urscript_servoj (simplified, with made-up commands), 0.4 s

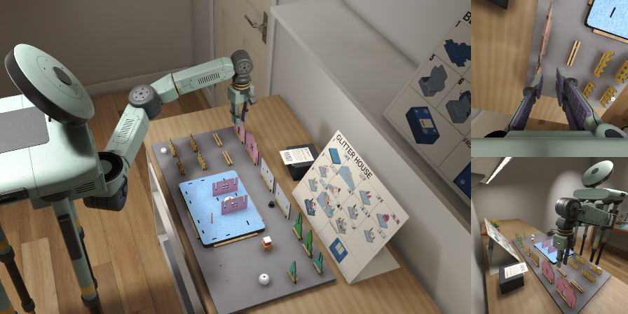R joints -60 103 81 65 81 104 68, 777 273 171, -1 -1 -100, -97 -25 1, 24. Torso joints 617. Base. Camera 173 -1180 1405, 28 69 -67, 93 -36 2
servoj([-1.0519, 1.8061, 1.4097, 1.1430, 1.4074, 1.8190, 1.1910])
rq_move(204)
set_torso([0.617])
set_base([0.000, 0.000, 0.0000])

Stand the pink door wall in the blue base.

servoj([-0.9370, 1.8074, 1.4514, 0.8080, 1.4755, 1.8192, 1.6630])
